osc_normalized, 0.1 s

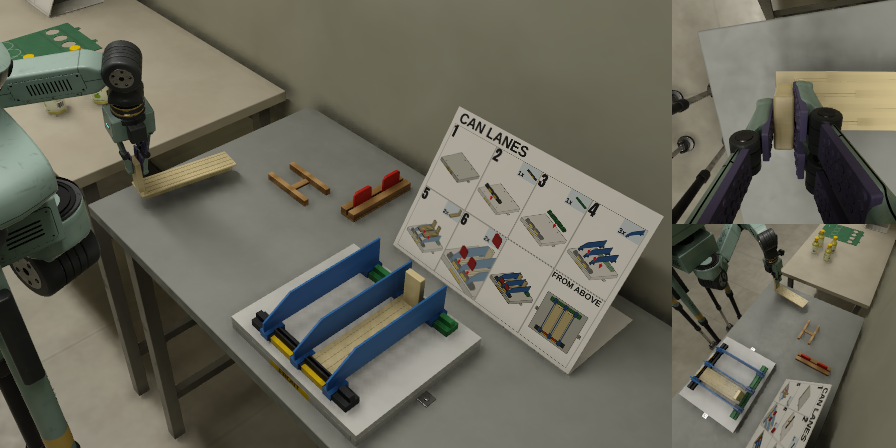R 483 207 111, 3 20 -98, 99 -15 0, 12. Base. Camera -15 -959 966, 51 57 -64, 75 -66 1

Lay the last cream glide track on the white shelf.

[-0.009, -0.036, 0.141, 0.000, -0.001, -0.039, 1.00, 0.000, 0.000, 0.000]
